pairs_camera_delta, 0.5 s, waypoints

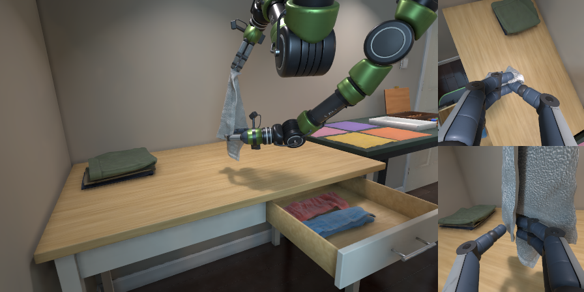R 46 -41 938, -67 -6 74, 73 -21 65, 15, tips 0 -17 145, 12 16 146, -12 16 146. L 64 -287 882, -45 83 33, 6 -34 94, 0, tips 0 4 141, 12 -4 144, -12 -4 144. Base. Camera 1184, -5 -96 -26

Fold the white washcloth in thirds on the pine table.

R: position x=+0 y=+0 z=+2 grip=-15 thumb thumb_x=+0 thumb_y=+19 thumb_z=-8 index index_x=+0 index_y=-14 index_z=-4 middle middle_x=+0 middle_y=-14 middle_z=-4 | L: position x=+0 y=+0 z=+0 thumb thumb_x=+0 thumb_y=-17 thumb_z=-10 index index_x=+0 index_y=+14 index_z=-8 middle middle_x=+0 middle_y=+14 middle_z=-8 | base forward=+0 left=+0 turn_left=+0.0
